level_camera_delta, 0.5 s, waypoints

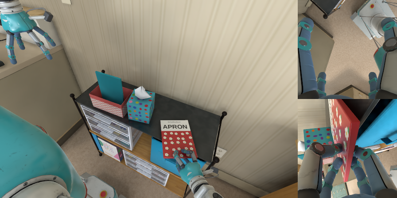R 145 597 269, -24 36 90, -62 66 -43, 11, tips 0 -18 122, 7 0 123, 0 7 123, -20 0 122. L -398 257 486, 0 100 0, 89 0 -45, 126, tips 0 73 123, 73 0 123, 0 -73 123, -73 0 123. Camera 1359, 2 71 71, 100 -2 0

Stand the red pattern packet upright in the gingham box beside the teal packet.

R504417517492490503489t500515492i475500482m500476482r524500487 L500500500
